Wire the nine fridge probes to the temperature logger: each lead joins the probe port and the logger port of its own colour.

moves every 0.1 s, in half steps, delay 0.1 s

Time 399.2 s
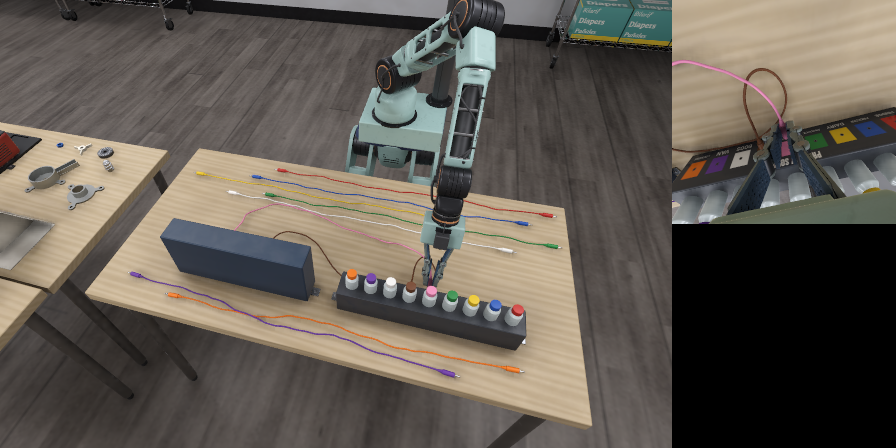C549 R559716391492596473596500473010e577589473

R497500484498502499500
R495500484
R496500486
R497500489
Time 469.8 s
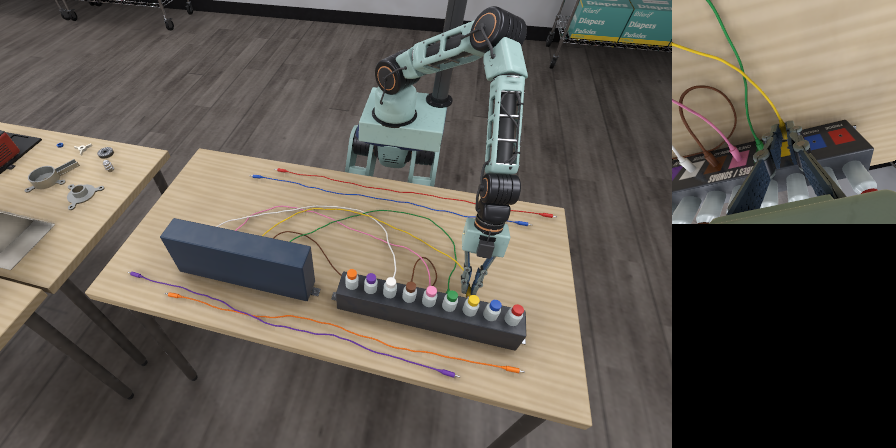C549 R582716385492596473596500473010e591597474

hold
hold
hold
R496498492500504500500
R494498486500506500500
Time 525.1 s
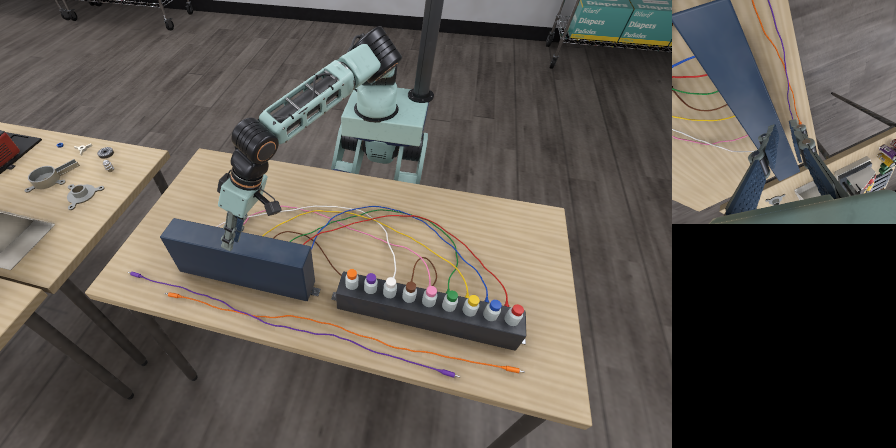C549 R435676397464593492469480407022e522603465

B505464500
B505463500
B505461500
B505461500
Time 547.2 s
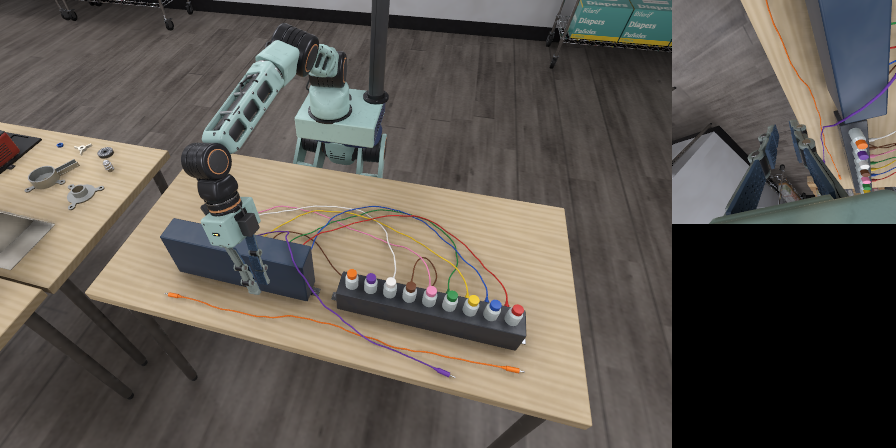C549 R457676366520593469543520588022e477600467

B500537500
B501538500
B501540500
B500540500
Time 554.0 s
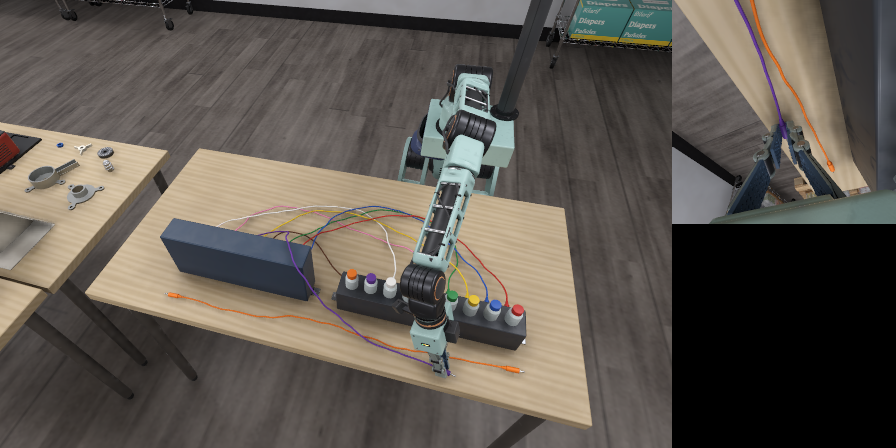C549 R557722336525595481545506589010e572630427

R479406512501504496500
R473400521500508494500
R465402531498512493500
R460406540497516491500
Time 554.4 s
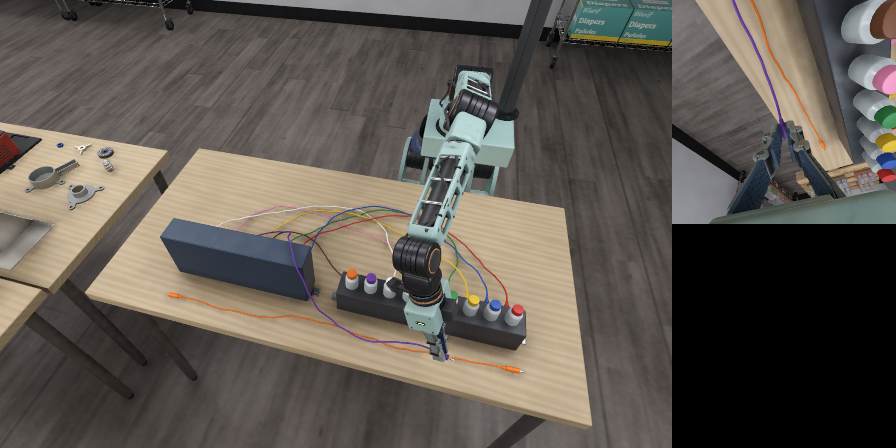C549 R552702339527594480548505588010e571618431

R449414543495520488500
R439424541496522486500
R425436537494524486500e467464538
R412448533492528487500e464476535
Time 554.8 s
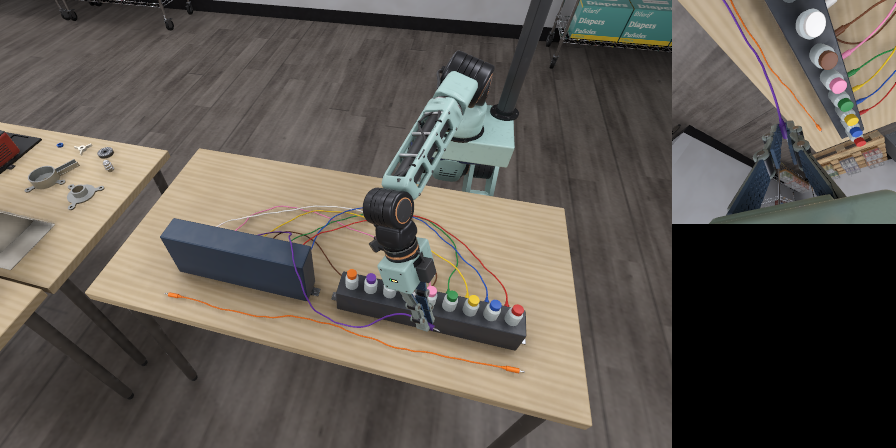C549 R541683348531591472561504579010e566603440

R405460529491528489500e458486533
R399466529489530488500e454492532
R397468526488530490500
R400470525488530490500
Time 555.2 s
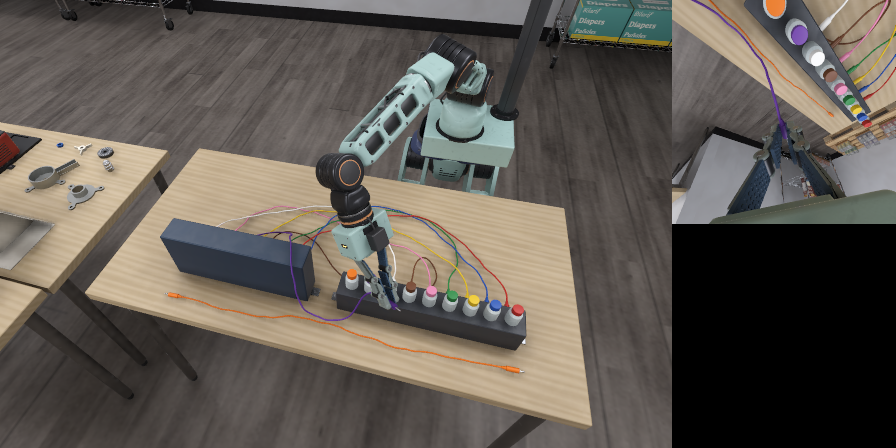C549 R521673355532585459577502564010e557599448

R397468526488530492500
R399472527486530491500
R399470529485530493500
R398470531487532494500
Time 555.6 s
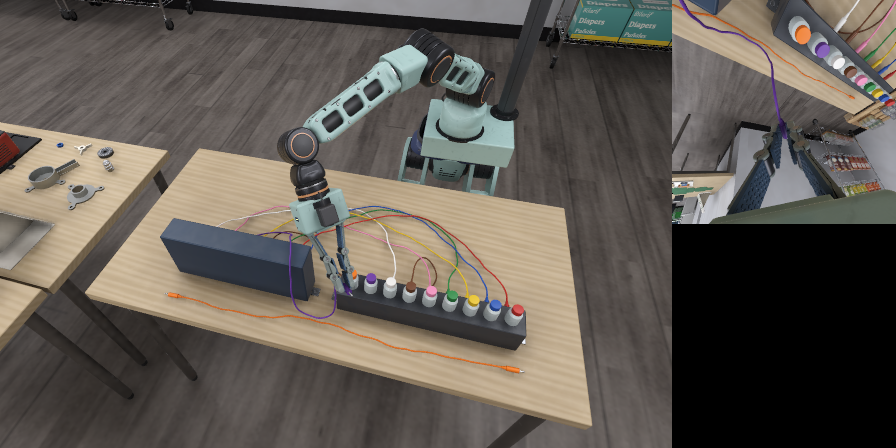C549 R499667361527579444589501545010e547600455

R413476544493534496500
R440488565500534500500
R476500583511532504500
R512512596524528503500e569426520
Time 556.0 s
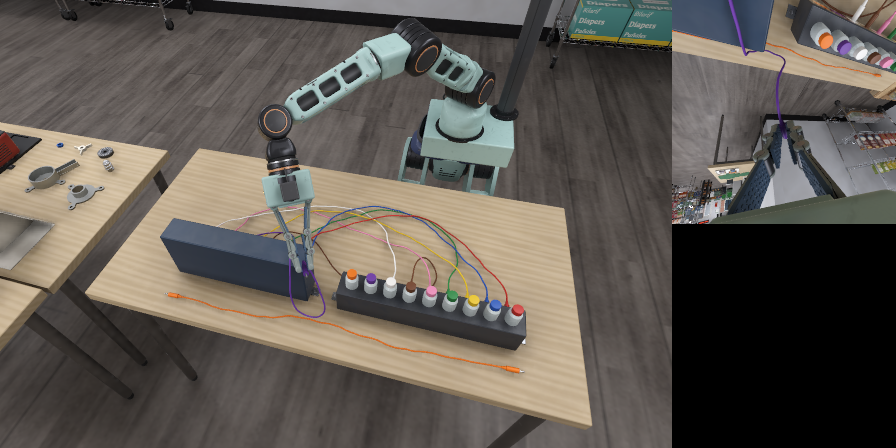C549 R480662371514574435598500522010e544595462

R534524599530524503500e577434514
R540528601533522502500e573444515
R540528601534522500500e564456516
R541528597532522498500e558464514
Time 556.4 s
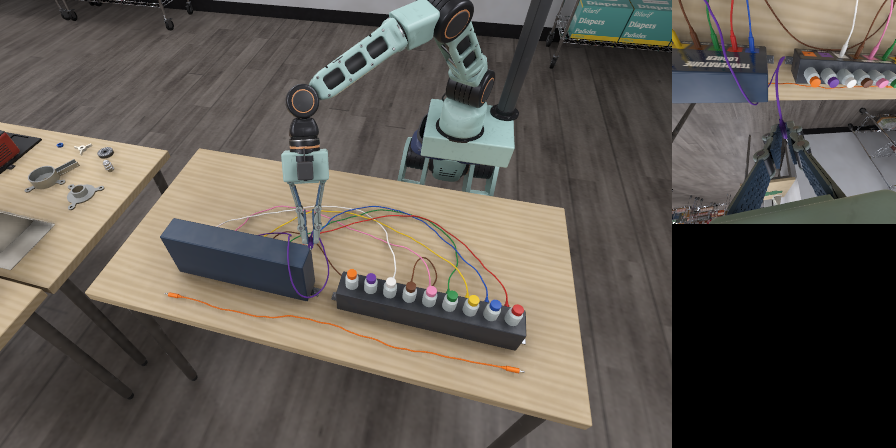C549 R485666392500585448600501502010e559580467

R548534593528522498500e555468517
R559536586521520498500e554468523
R570540577516516497500
R576542564509514497500
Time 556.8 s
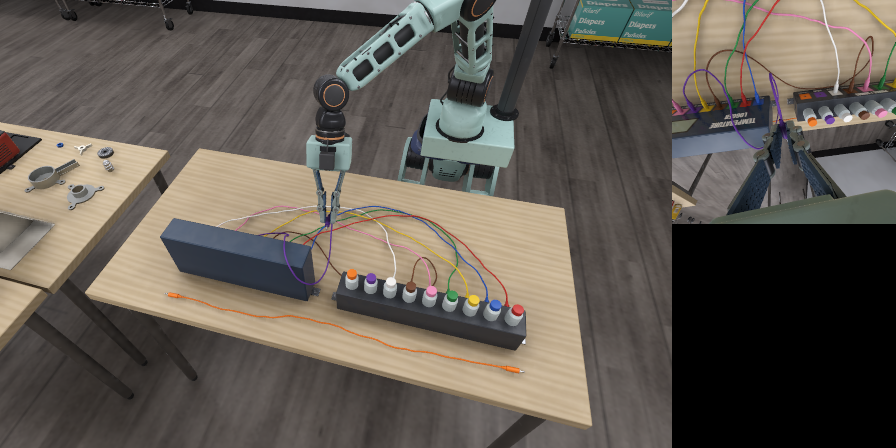C549 R496673412494593465599501485010e572572473

R581550549504512499500
R584558533504510499500
R575568507504508499500
R563580480
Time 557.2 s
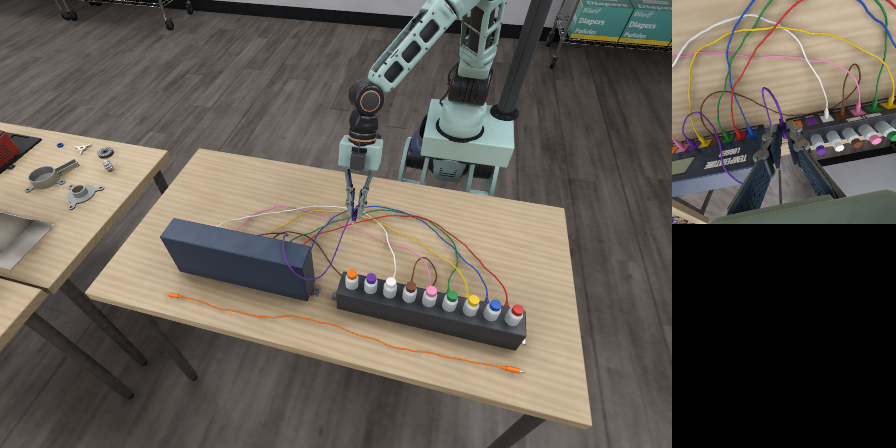C549 R513684423492595469597501476010e581566480

R549584459503502497500
R536586446
R519578439503500499500
R507572439
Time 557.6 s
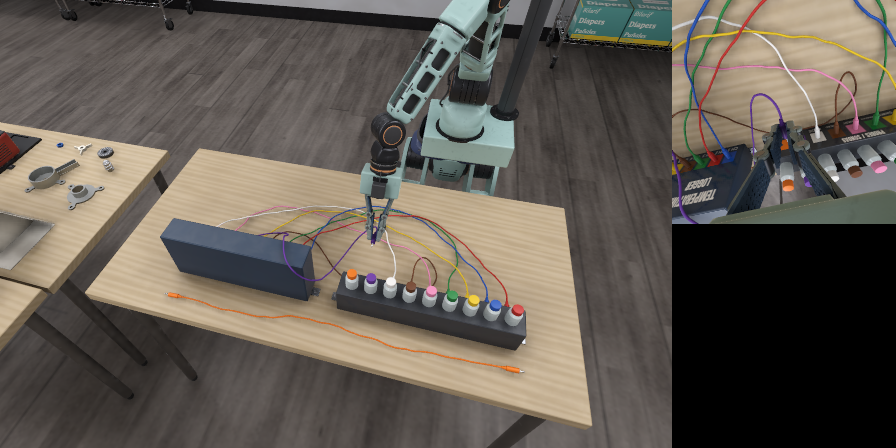C549 R524702416492596472596500474010e579571470

R497556444e483544442
R492540458
R494522473
R495508488
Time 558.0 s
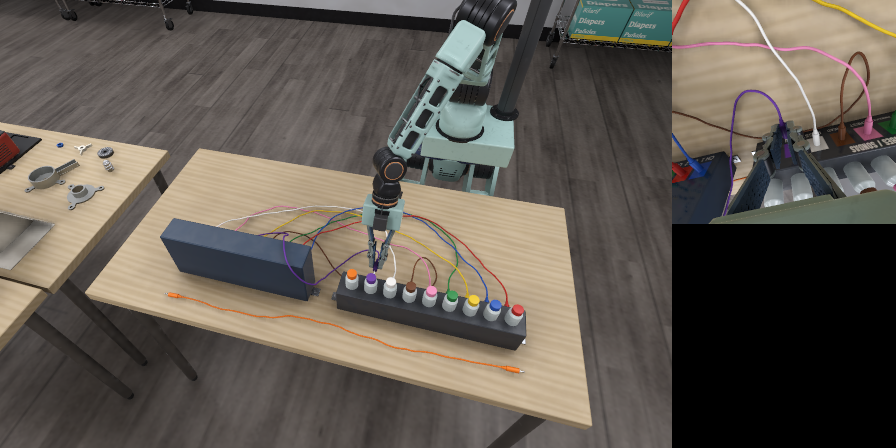C549 R525715404493596473596500474010e576581457

hold
R500498500
hold
hold
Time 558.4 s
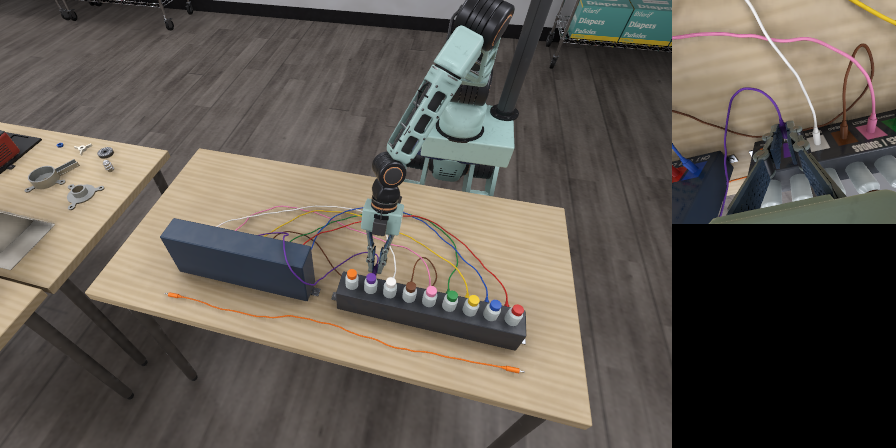C549 R524716403492596473596500474010e575582456

R503498497
R505496491500502500500
R501496484
R495498477
R493500481
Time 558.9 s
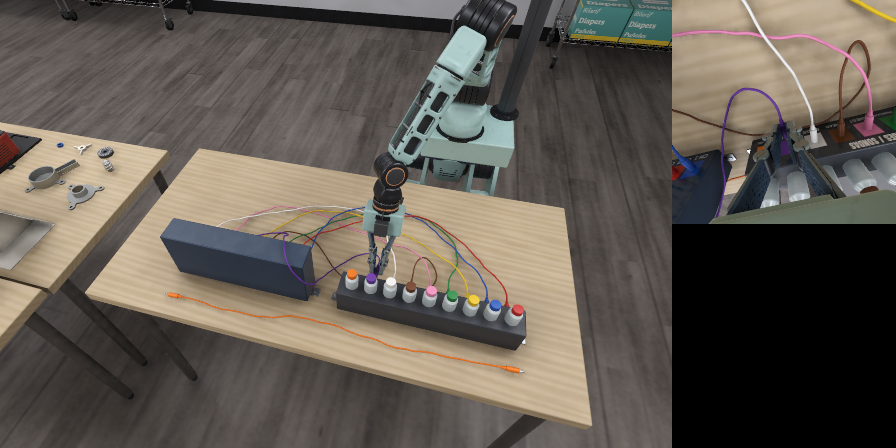C549 R525715401492596473596500473010e576582455

R495502488
R497500491
R499500491
R499498491
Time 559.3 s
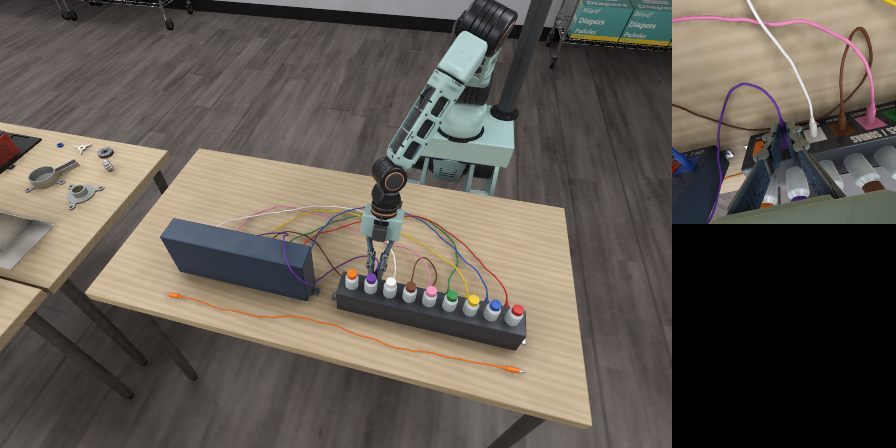C549 R523716398492596473596500473010e576584453

hold
hold
R495498488497500501500
R494498479
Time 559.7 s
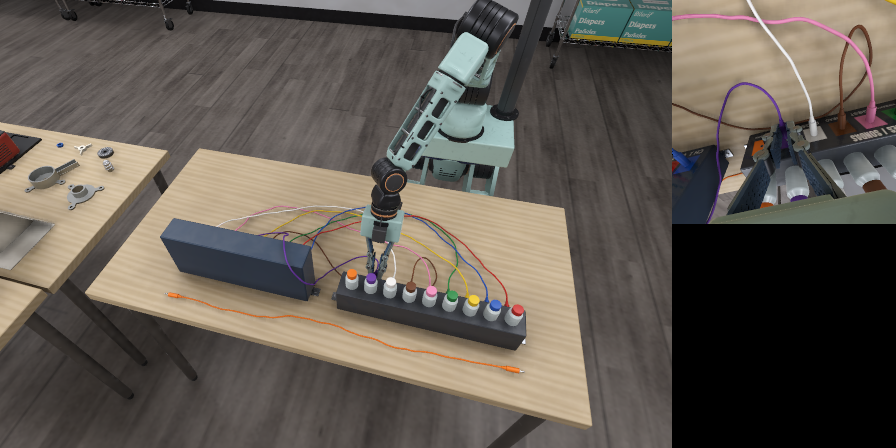C549 R523716397492596473596500473010e577584452

R492500472
R491500470
R493498470
R496498480
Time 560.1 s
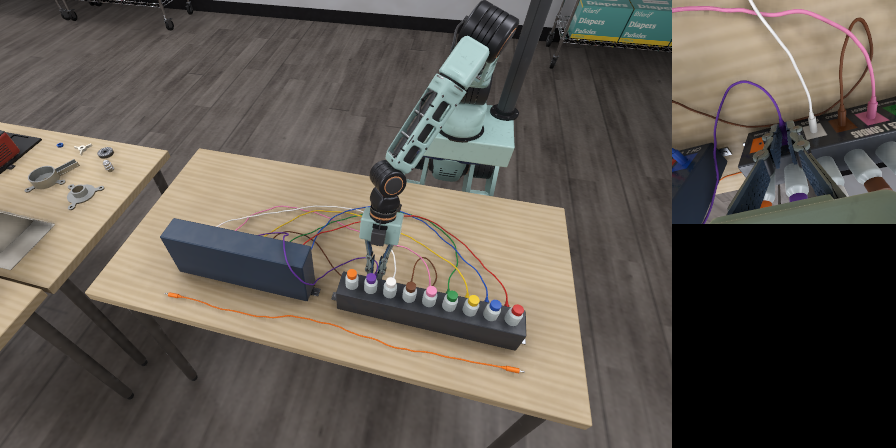C549 R523716395493596474596500473011e577586450

R497496489
R501496498
R501496503
R501496503
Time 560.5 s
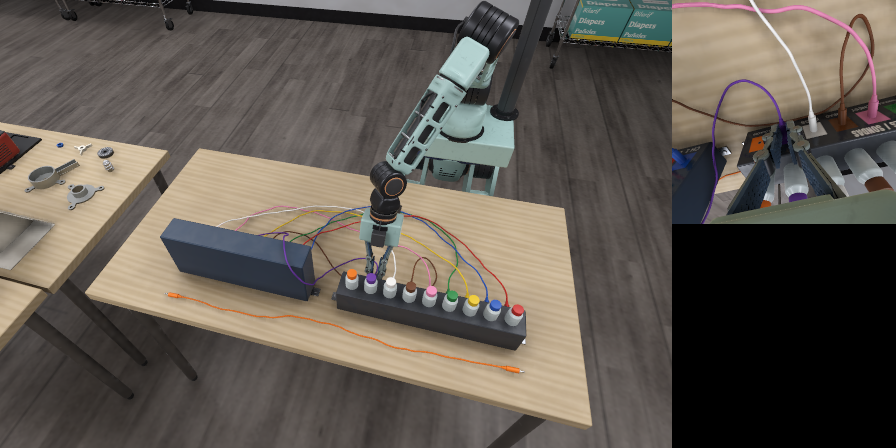C549 R523716395492596474596501473010e577586451

R501496503
hold
hold
R501496503500500500511
hold
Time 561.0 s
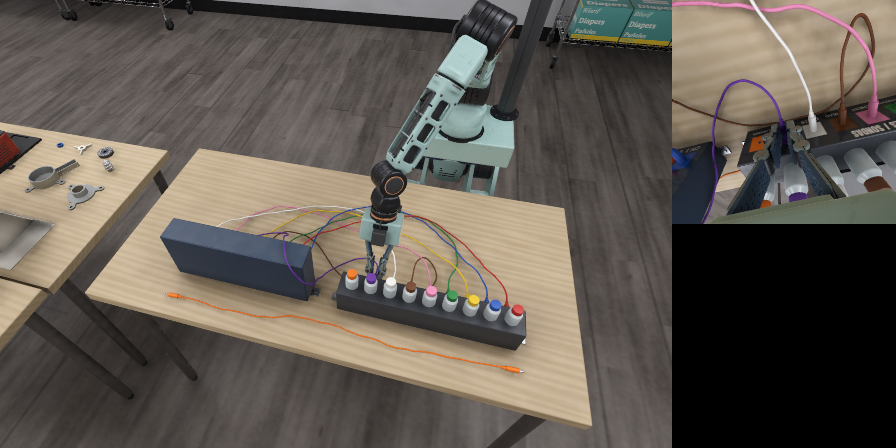C549 R523716395492596472596501473010e576585452

hold
hold
R501492504500498500500
R505474512500494500500
